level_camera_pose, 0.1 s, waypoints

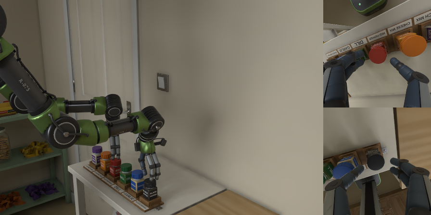R -53 621 1244, 10 98 -15, 49 -18 -85, 59, tips 0 -39 145, 12 37 146, -12 37 146. L -213 622 1445, 3 99 -16, -20 16 97, 59, tips 0 39 145, 12 -37 146, -12 -38 146. Base. Camera 1596, 0 27 96, 100 1 0
R487655561510598485549482415059t500500500i500500500m500500500 L447655611503599484480516597059t500500500i500500500m500500500 B500500500

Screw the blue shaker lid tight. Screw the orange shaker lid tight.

R486653562516598489580481444061t500499500i500502500m500502500 L446654612509599487441516579062t500501500i500498500m500498500
